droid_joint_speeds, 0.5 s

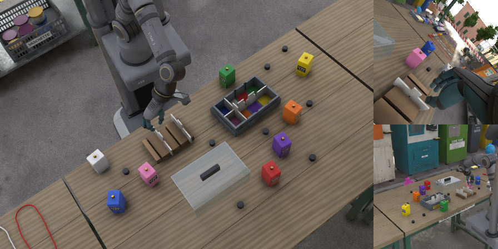R joints -20 15 -20 105 -36 61 100, 473 -90 118, 0 0 -100, 14 -99 0, 19, tips 12 24 104, 20 55 105, 6 55 105. Torso joints 521. Base. Camera 1204 -217 1285, -50 16 -85, 46 88 -10

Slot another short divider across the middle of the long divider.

[0.00, 0.10, -0.01, 0.07, -0.03, -0.14, 0.10, 0.76, 0.000, 0.000, 0.000, 0.000, 0.000, 0.000, 0.000, 0.000, 0.000, 0.000, 0.000, 0.000, 0.000]
